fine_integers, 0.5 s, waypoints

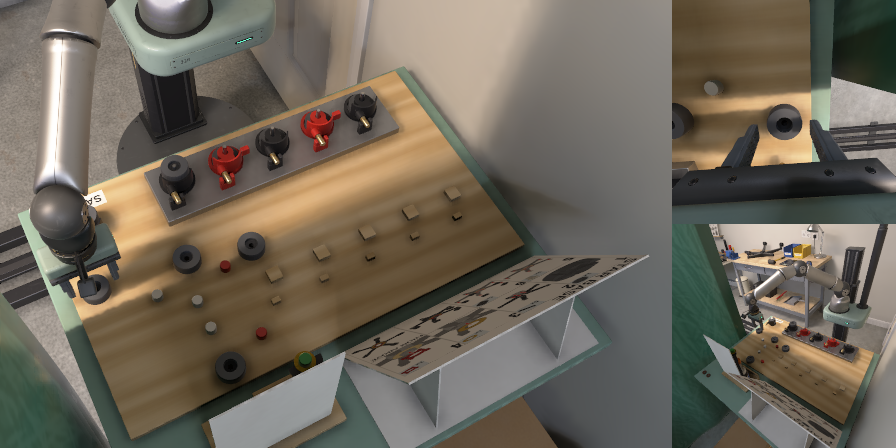R 588 -376 845, 0 0 -100, 0 -100 0, 64. Camera 1214 -358 1988, -41 30 -86, 49 87 7
58818,-37573,84488,31389,-78,-36,6365

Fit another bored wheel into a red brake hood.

58784,-37619,82750,31383,-84,-25,6365
